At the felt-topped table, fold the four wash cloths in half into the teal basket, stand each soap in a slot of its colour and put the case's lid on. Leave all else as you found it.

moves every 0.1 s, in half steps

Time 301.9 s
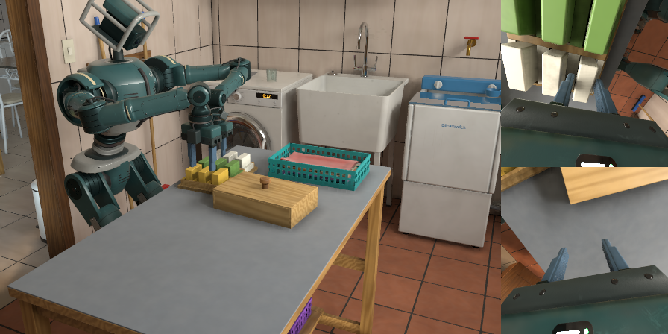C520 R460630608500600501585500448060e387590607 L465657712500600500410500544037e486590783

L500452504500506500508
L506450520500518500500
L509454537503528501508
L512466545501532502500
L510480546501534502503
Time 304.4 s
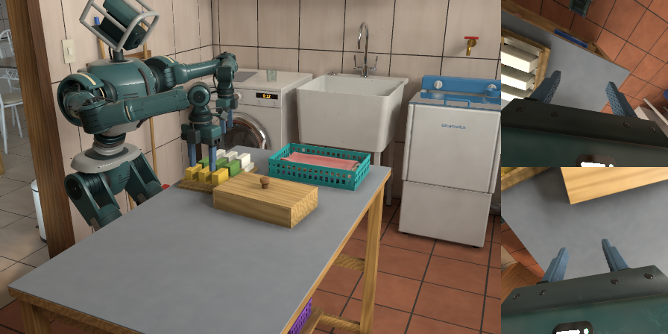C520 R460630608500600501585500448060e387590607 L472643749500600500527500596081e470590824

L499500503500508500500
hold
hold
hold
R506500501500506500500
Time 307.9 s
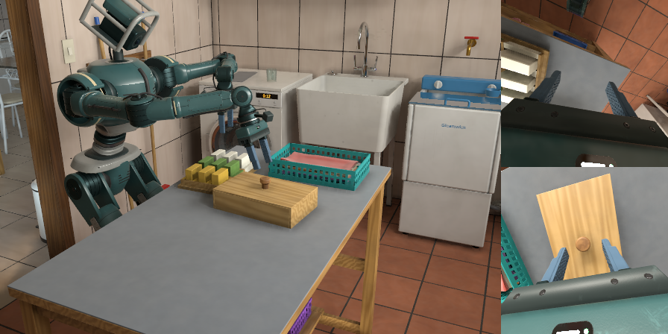C520 R505635624529594482447500415060e415592630 L471643750500600500532500595081e470590825

hold
R500500500
hold
R501504502
R503508501
R503514501500500500497
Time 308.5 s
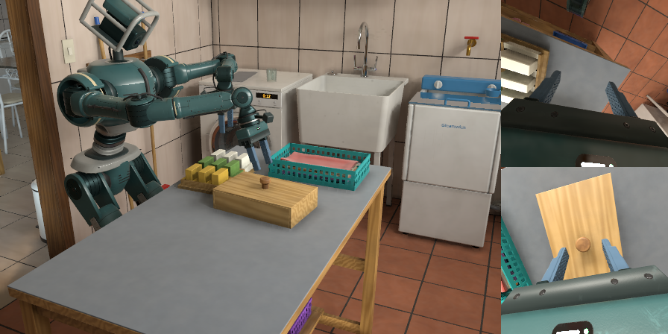C520 R505636624529594482447500415060e415593630 L471643750500600500532500595081e470590825

R504518502
R505524504
R507528503
R506530501500502500497
R506528501
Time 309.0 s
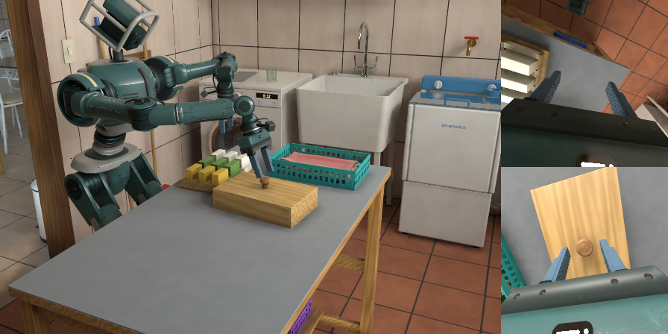C520 R507643625529594482447500415054e416596632 L472643750500600500532500595081e470590825

R504528500
R503530498
R503530498500500500497
R503526498
R503520501
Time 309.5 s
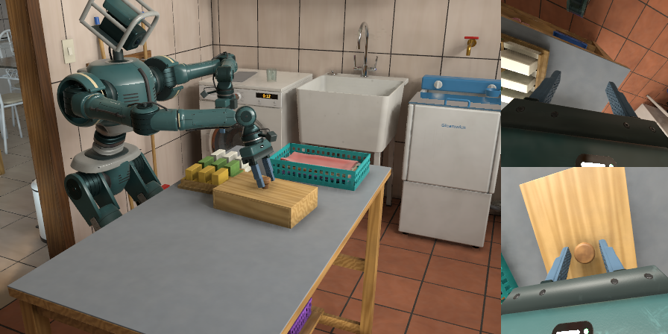C520 R508650625529594482447500415051e417600633 L471643750500600500532500595081e470590825

R502516499
R500510500
R500504500
hold
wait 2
R500500500500500500460
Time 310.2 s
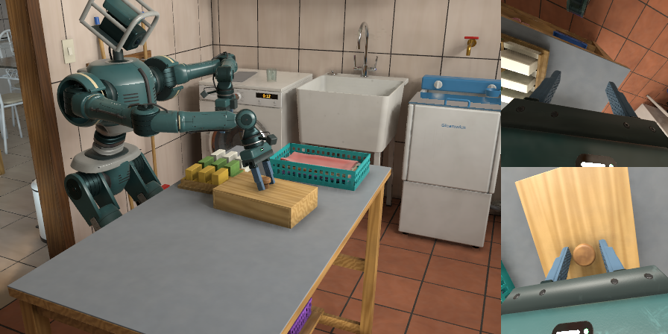C520 R508653625529594482447500415051e417601634 L471643750500600500532500595081e470590825

R500500500500500500460
R500500500500500500460
R500500500500500500460
hold
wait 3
R500492500
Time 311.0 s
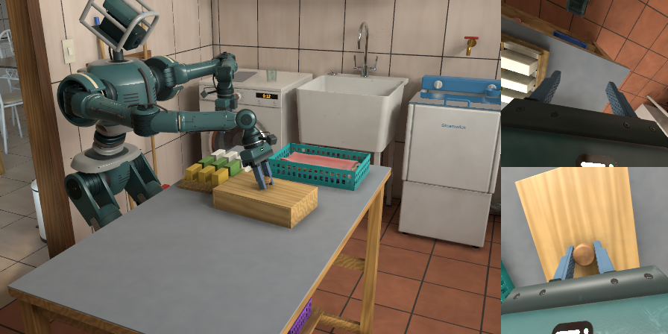C520 R508653625529594482447500415033e417601634 L471643750500600500532500595081e470590825

R500484500
R500472500
R498466501
R498460501
R498456501
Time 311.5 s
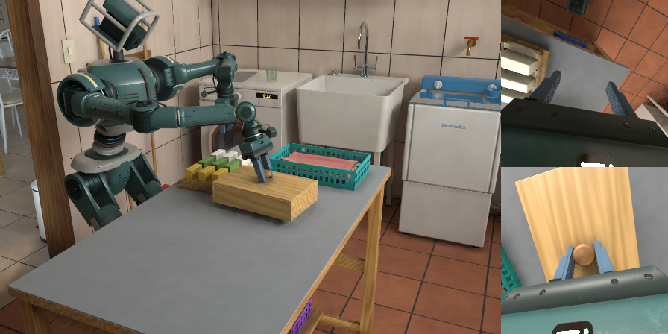C520 R508647625529594482447500415033e417597633 L472643750500600500532500595081e470590825

R497454502500498500500
R493456504
R491454508500498500500
R488454510500496500500
R486462511
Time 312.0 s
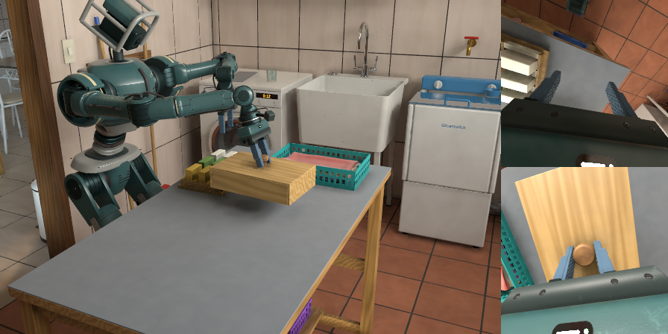C520 R506634626529594483449500414033e415592631 L472643750500600500532500595081e470590825

R484474512500496500500
R485484514500486500500
R485490517500478500500
R484494520500476500500
R482496521500476500500
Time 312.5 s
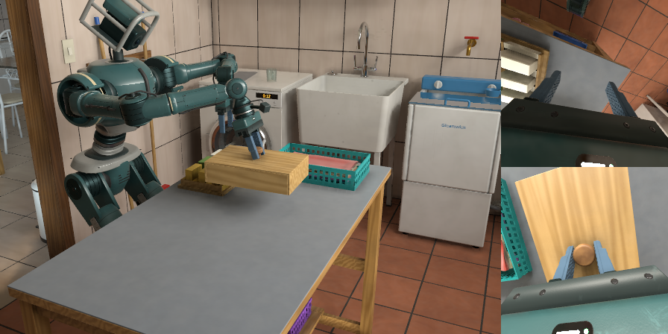C520 R502630631532594487462500408033e411591626 L472643750500600500532500595081e470590825

R483496522500476500500
R483496525501476502500
R482496528501474502500
R480498529500474500500
R479498527500476500500
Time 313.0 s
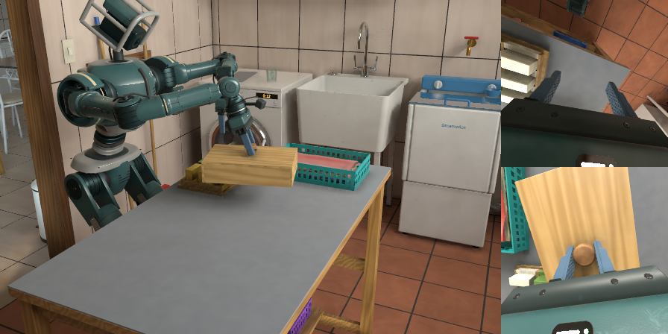C520 R497629638534594494485500401033e407592622 L472643750500600500532500595081e470590825

R479498530500476500500
R480496532500476500500
R480496532500476500500
R480496532501476502500
R480498532501476502500
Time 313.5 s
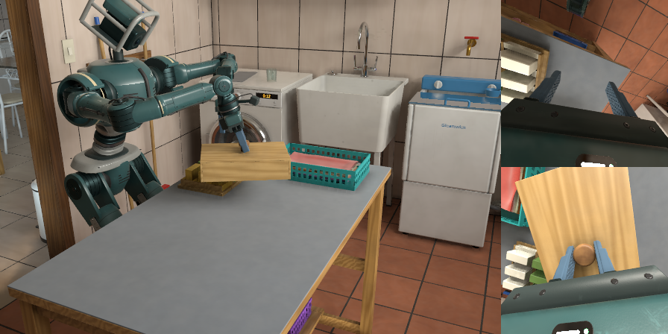C520 R491629646534594502508500400033e404593619 L472643750500600500532500595081e470590825

R480498532500474500500
R480498532500474500500
R480498532500476500500
R480500532500476500500
R480500532500476500500
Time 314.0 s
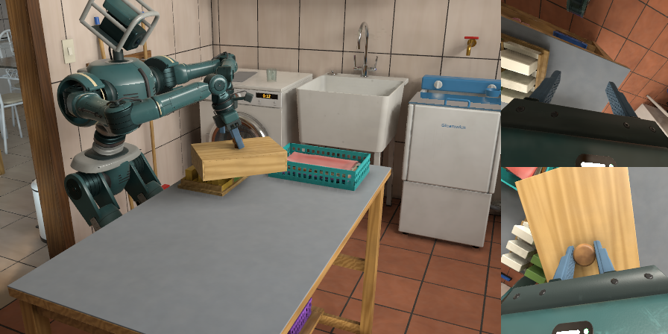C520 R486629655532594510532499405033e402594617 L472643750500600500532500595081e470590825

R481498533500476500500
R479498534501476502500
R479500534501476502500
R479500534500474500500
R479500534500474500500
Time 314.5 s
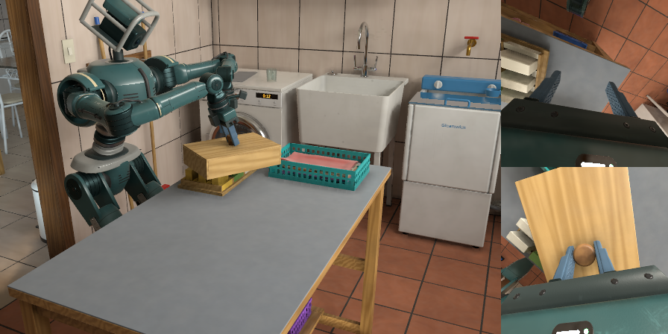C520 R480629664529594518553500415033e402595617 L472643750500600500532500595081e470590825

R480500536502476499500
R479500537502476499500
R479502537500476500500
R479502537500476500500
R480502539500476500500
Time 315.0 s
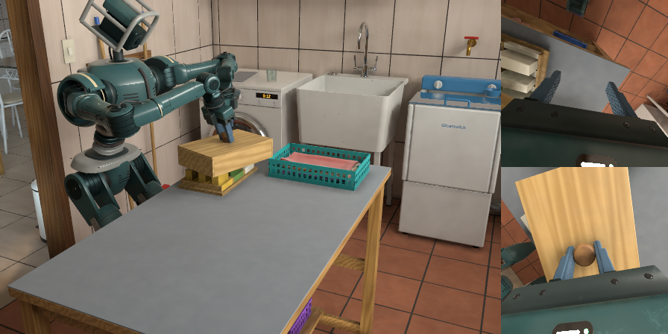C520 R475630675524594524572500430033e403597618 L472643750500600500532500595081e470590825

R480500539500476500500
R480502539500474500500
R479502537501476502500
R480502536501478502500
R483502532500480500500
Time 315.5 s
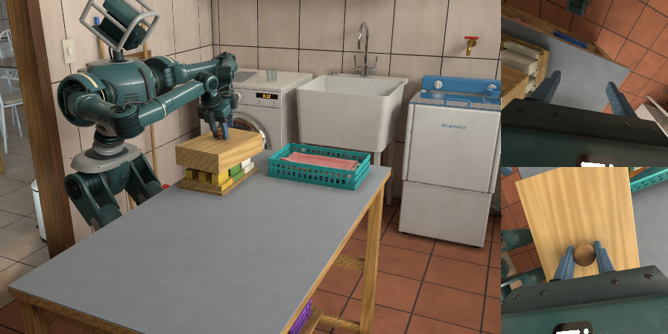C520 R469631685517594529586500449033e406598620 L472643750500600500532500595081e470590825

R487502525500484500500
R492502517500490500500
R494500509500494500500
hold
hold
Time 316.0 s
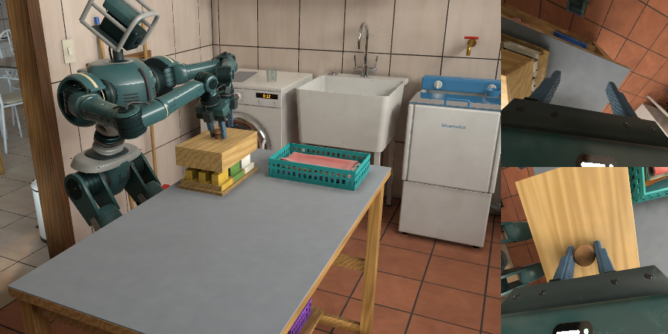C520 R467631689515594531590500457033e407598622 L472643750500600500532500595081e470590825

hold
R500502500
R500508500
R500514500
R500516500
R500520500
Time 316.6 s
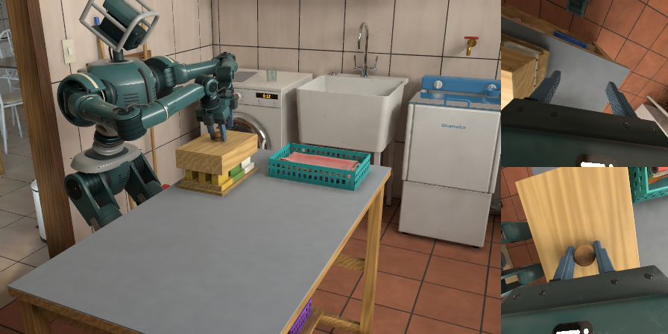C520 R467634689515594531590500457033e407600621 L472643750500600500532500595081e470590825

R502522499
R502524499500502500500
R499524498
R499520498
R500518500
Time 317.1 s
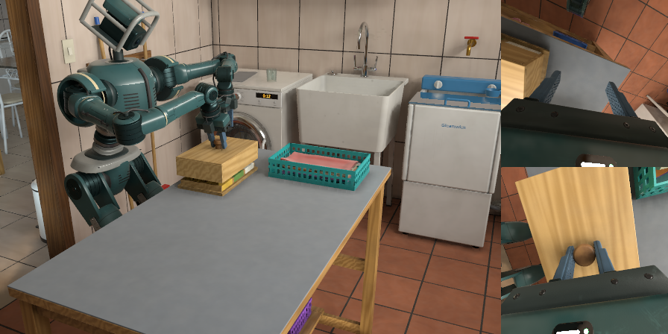C520 R467641689515594531590500456033e406603621 L472643750500600500532500595081e470590825

R500514500
R500510500
hold
hold
hold
R500500500
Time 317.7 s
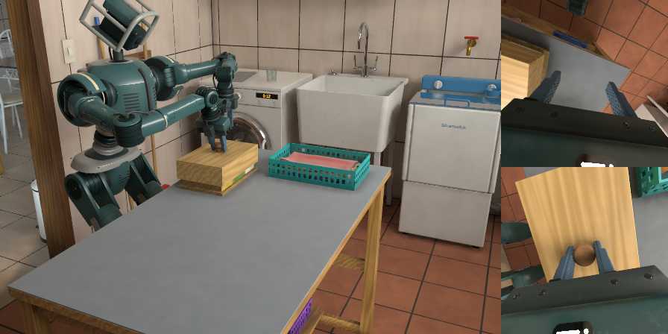C520 R467643689515594531590500456033e406605621 L472643750500600500532500595081e470590825

R500504500
R500506500
R499506498
R499506498
R498508501
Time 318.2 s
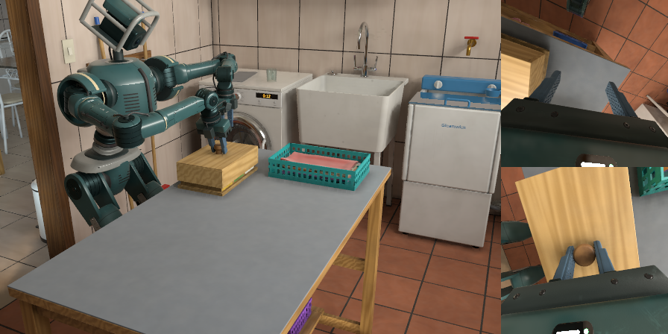C520 R467645689515594531590500456033e405606621 L472643750500600500532500595081e470590825

R498508501
R498506501
R500504500
R500506500
R500506500
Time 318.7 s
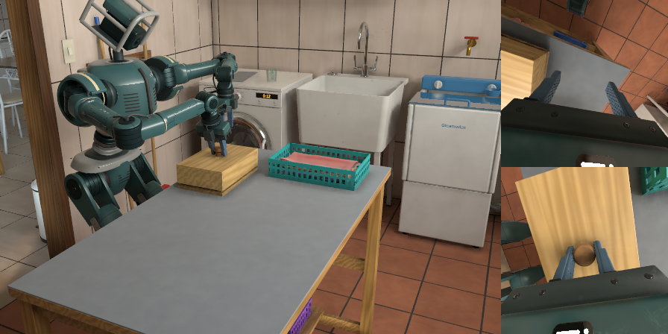C520 R467648689515594531590500456033e405607621 L472643750500600500532500595081e470590825

R500506500
R500506500
R500508500
R499508498
R499508498
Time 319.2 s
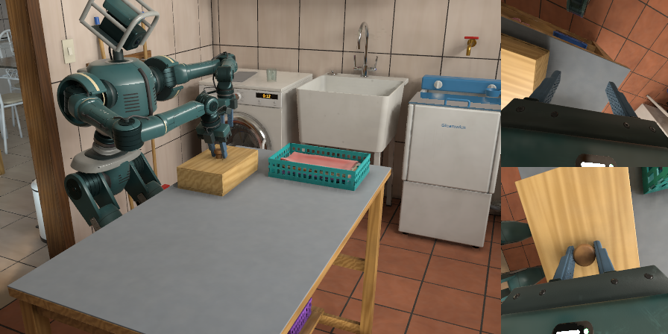C520 R467649689516594531590500456033e405608621 L471643750500600500532500595081e470590825

R499512498
R499514498
R500500500
hold
hold
hold
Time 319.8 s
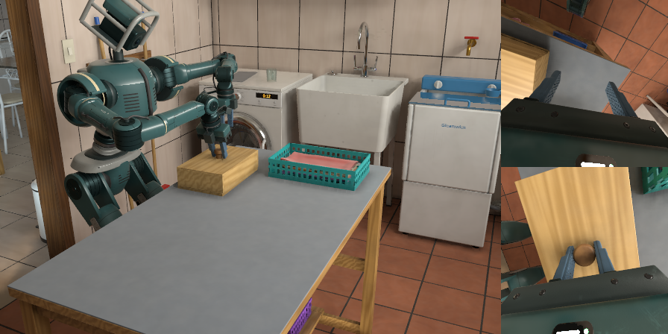C520 R468649689515594531590500456033e405608621 L471643750500600500532500595081e470590825

hold
hold
R499500498500500500522
R497500499
hold
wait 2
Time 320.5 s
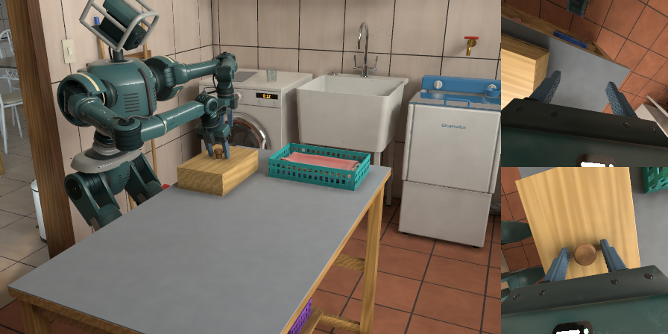C520 R467649689515594531590500456055e405608621 L471643750500600500532500595081e470590825

hold
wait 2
R502488499 L500496500500500500503
R501476497499500503507 L501492502500500500506
R498462494 L502486503
R498452489500500500513 L502482503500500500505
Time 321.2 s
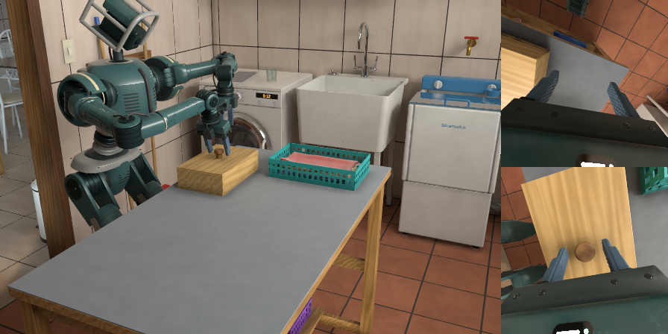C520 R467645689514594531590501456062e405605621 L472641750500600500532500595087e469590825

R495446484 L502476506
R491444482500500500508 L504470510500500500503
R485442476 L507466512
R481442470500500500508 L510462515500500500503
R475446464 L511460517
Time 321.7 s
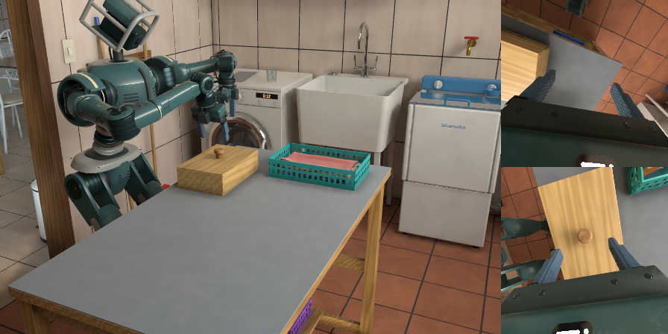C520 R464629683515594530590500456085e402598617 L473633753500600500532500595098e467588827

R471452462500498500507 L512462519500500500503
R468464461498498501500 L511468517
R469472458497496502503 L510472512
R467480455490494504500 L509478511
R466484453486490504504 L508482509502500499504
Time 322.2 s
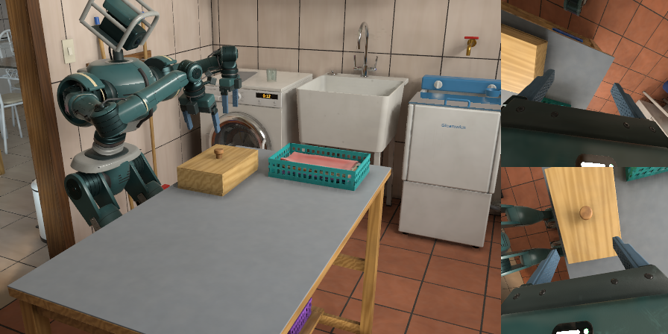C520 R456620672514595529591500458095e394594611 L476624756500600500532500595101e465587829

R465488451485488507500 L508482509
R464490447484488508503 L507482507500500500500
R463490445483490506500e469476484 L507486507
R461490446484490505504e460466482 L507488507500500500503
R461492442484490505500e456464483 L506488506
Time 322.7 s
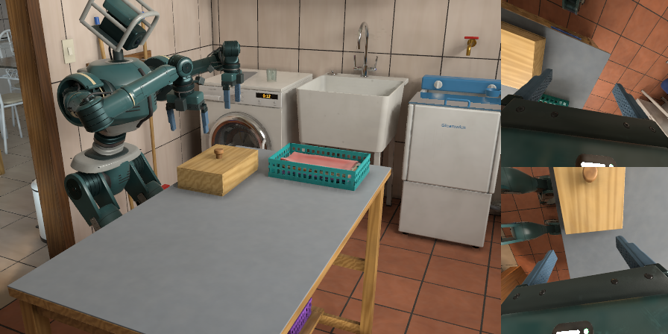C520 R446617658506599515595499468105e385588607 L478620759501600500532500595107e465586830

R460494440484488505503e455466486 L506490506
R462494444485490507500e456470487 L505492504
R465496449487492506500e455472488 L505496504500498500503
R472498459490492504500e464480492 L506498501
R479500471492494503500e478494495
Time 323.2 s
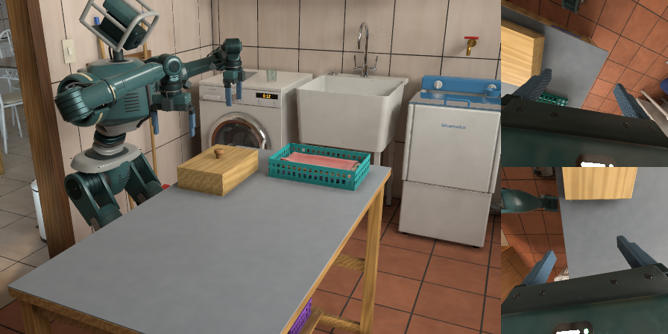C520 R435615643500600502597500478109e373580603 L480618760501600500531500595110e465586830

R490500485
hold
hold
hold
hold
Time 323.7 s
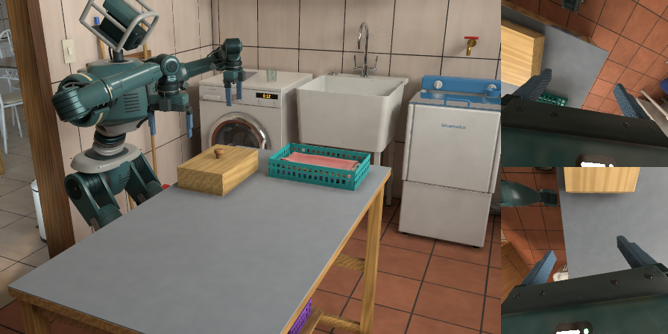C520 R433615641499600500598500479109e372580603 L480618760501600500531500595110e465586830

hold
hold
hold
hold
hold
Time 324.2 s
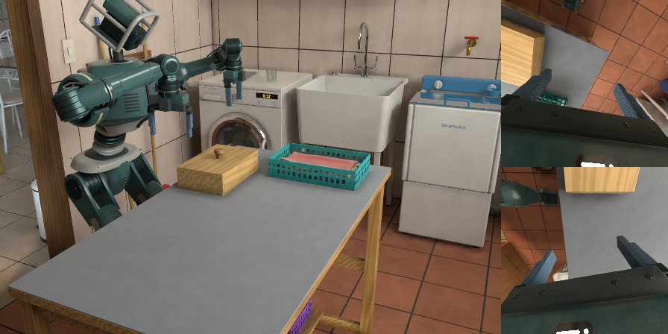C520 R433615641499600500598500479109e372580603 L480618760501600500531500595110e465586830

done
